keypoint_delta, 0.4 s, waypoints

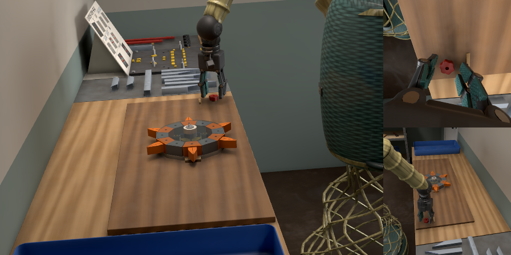R 37 652 2020, 1 100 8, -93 -1 35, 52. Camera 704, -2 36 93, 100 6 0

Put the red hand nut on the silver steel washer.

R500513496501501505501500504
